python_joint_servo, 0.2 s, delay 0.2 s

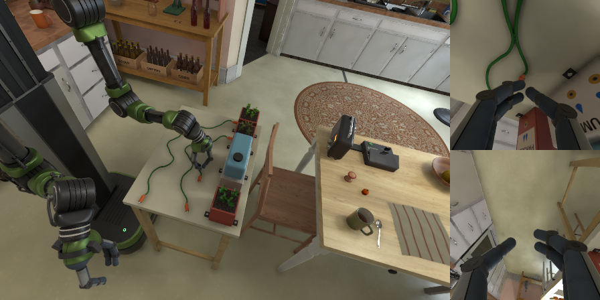R joints 15 -4 133 -39 -85 -120, 462 -409 192, 36 -17 -92, -12 96 -23, 29, tips 0 -23 146, 12 22 147, -12 22 147. L joints -17 7 103 -18 -72 -130, 572 76 74, 11 -25 -96, 88 47 -2, 1, tips 0 9 146, 12 -8 147, -12 -8 147. Torso joints 654. Base. Camera 723 -452 877, -7 63 -77, 96 25 12
right.servo_j([0.270, -0.075, 2.313, -0.688, -1.487, -2.101])
right.gripper.move(0.029)
right.move_thumb(0.000, -0.023, 0.146)
right.move_index(0.012, 0.022, 0.147)
right.move_middle(-0.012, 0.022, 0.147)
left.servo_j([-0.291, 0.131, 1.790, -0.310, -1.263, -2.263])
left.gripper.move(0.001)
left.move_thumb(0.000, 0.009, 0.146)
left.move_index(0.012, -0.008, 0.147)
left.move_middle(-0.012, -0.008, 0.147)
torso.move(0.654)
base.move(0.000, 0.000, 0.000)

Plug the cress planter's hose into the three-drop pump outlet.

right.move_thumb(0.000, -0.024, 0.146)
right.move_index(0.012, 0.022, 0.146)
right.move_middle(-0.012, 0.023, 0.147)
left.servo_j([-0.289, 0.134, 1.814, -0.375, -1.339, -2.149])
left.gripper.move(0.000)
left.move_thumb(0.000, -0.014, 0.134)
left.move_index(0.012, 0.010, 0.138)
left.move_middle(-0.012, 0.010, 0.138)
